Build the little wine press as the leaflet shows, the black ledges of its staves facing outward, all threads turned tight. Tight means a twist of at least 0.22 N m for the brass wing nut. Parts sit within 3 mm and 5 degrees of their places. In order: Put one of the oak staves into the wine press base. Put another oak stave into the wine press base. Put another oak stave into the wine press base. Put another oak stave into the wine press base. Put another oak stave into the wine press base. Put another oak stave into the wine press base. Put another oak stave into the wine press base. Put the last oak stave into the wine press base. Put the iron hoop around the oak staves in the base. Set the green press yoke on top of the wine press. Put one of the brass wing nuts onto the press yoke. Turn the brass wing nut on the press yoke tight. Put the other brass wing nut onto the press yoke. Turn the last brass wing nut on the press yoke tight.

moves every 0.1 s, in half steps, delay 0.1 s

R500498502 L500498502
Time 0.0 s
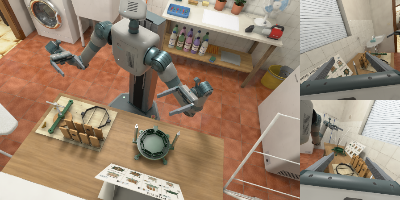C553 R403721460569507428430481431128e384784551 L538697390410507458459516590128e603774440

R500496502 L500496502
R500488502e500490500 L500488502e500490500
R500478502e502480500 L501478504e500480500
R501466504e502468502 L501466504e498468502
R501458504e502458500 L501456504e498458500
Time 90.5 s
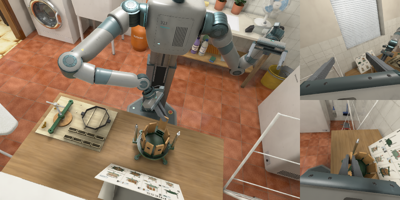C553 R546728384556577468450500413011e426658409 L649637417446507416418516555128e679714495

R498538504
hold
hold
hold
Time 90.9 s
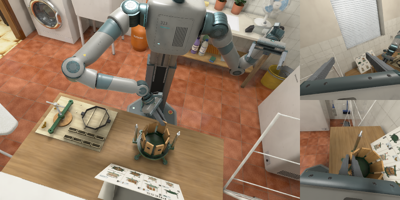C553 R546738385556577468450500413011e426665411 L650637417446507416418516555128e679714495

hold
hold
R496498501
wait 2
R497498502
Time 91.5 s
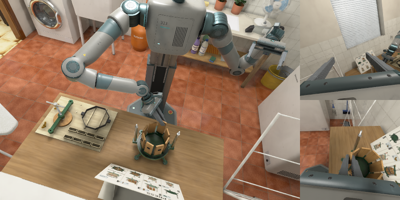C553 R546738385555577468450500413011e426665411 L650637417446507416418516555128e679714495

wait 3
R500508503
R500520503500502500500
R498530501
R497536502
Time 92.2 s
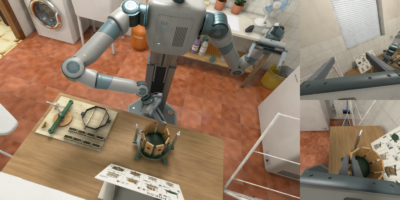C553 R546739385555577468450500413011e426667412 L650637417446507416418516555128e679714495

R497536502e504520505
R497532502
R498522504
R498510501500500500515
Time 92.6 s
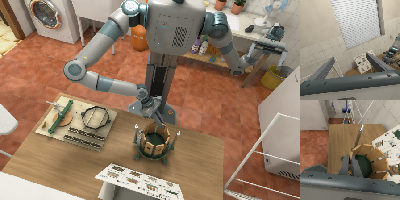C553 R546745385555577467449500414011e427671413 L650637417446507416418516555128e679714495

hold
hold
hold
R498494504
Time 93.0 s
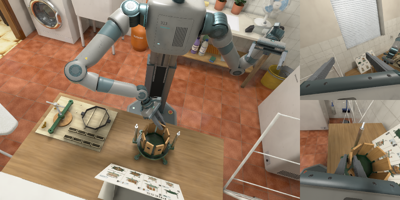C553 R546748384555577467449500414026e427672413 L650637417446507416418516555128e679714495

R498476504
R497456502500502500500
R493442500501512502500
R486442501504524505500e503482490
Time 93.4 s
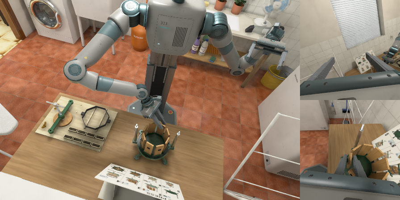C553 R545744385555577467449500414026e427670413 L650637417446507416418516555128e679714495

R472452503505534506500e504488492
R459464508506540508500
R448480511506544508500
R442488513508544507518
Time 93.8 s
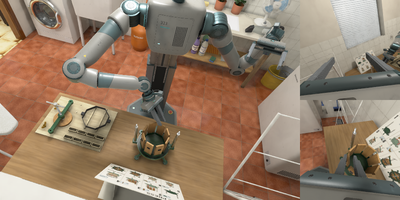C553 R542736385547579461437500422026e427668412 L650637417446507416418516555128e679714495

R439496512508544507500
R439500512509544506500e500514507
R441504514509544506500e502510503
R441506514509544506500
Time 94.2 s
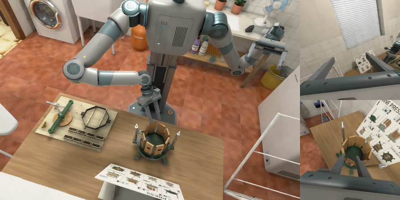C553 R531734387530583454416500445044e426671414 L649637417446507416418516555128e679714495

R440510517509544506500
R440512517511546505500
R440512517511546505500
R441514518510544503500
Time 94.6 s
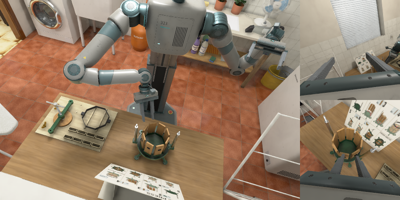C553 R521736389515587453405500470044e426674415 L650637417446507416418516555128e679714495

R443514517510544503500e495514511
R444516519511544502500
R443516517510544500500
R444516519510544500500
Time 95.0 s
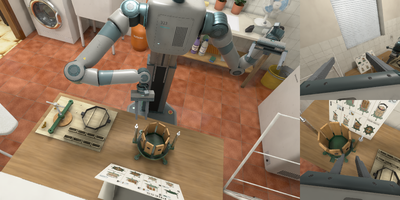C553 R511739392501590457400500498044e425677418 L650637417446507416418516555128e679714495

R444518519512544499500
R447516519510544497500
R447518519510544497500e482510523
R447520519510544497500e481508524
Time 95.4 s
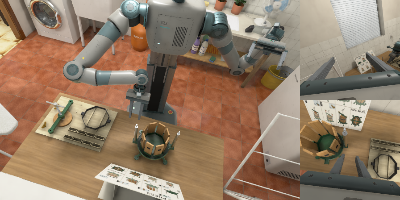C553 R501742395491593464403500525044e422680422 L650637417446507416418516555128e678714495

R447520519509546496500e477508527
R448522521509544496500e475510531
R450522520508544494500e475508533
R451522518508544494500e473506535
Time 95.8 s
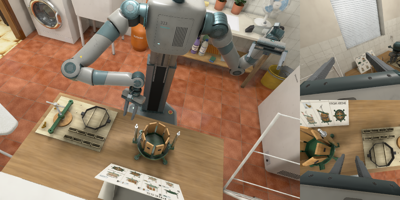C553 R493745398485595472412500548044e418682427 L650637417446507416418516555128e679714495

R451524518508544494500
R453524520507544492500
R453524520507544492500
R454524519507544492500
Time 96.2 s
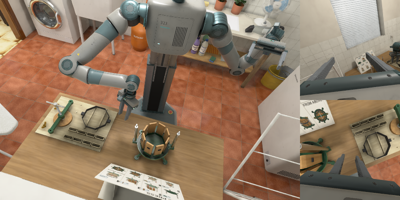C553 R483750401482597483431500572044e413683434 L649637417446507416418516555128e679714495

R456526518506544491500
R459528518506544491500
R457528516503544490500
R459530515503544490500
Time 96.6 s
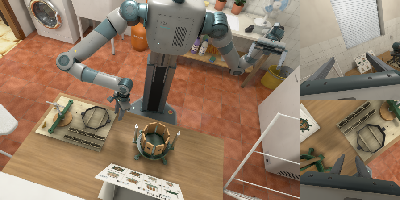C553 R475755404484598492454500589044e408684442 L649637417446507416418516555128e679714495

R459530515503544490500e472494543
R463530514503542490500e474492539
R475520511502528493500
R486510505500514497500
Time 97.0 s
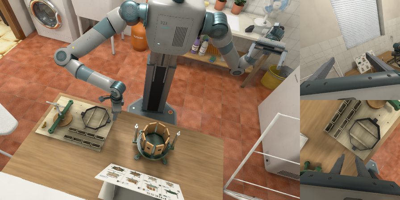C553 R468761407489599498479499598044e403683449 L649637417446507416418516555128e679714495

R497500502499504498500
hold
hold
hold
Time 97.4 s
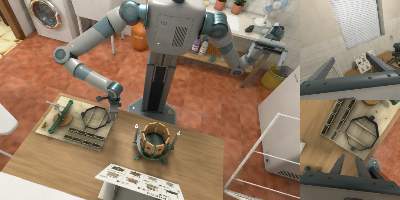C553 R467762407490600499486500599044e402682451 L649637417446507416418516555128e679714495

hold
R500500503
R502500503
hold
R501500502
hold
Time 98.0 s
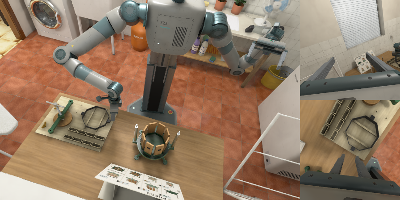C553 R467762407490600499486500599044e402683451 L649637417446507416418516555128e679714495

hold
R488512507500516497500
R477526509500530493500
R469536512500542490500
R471540511499544488500
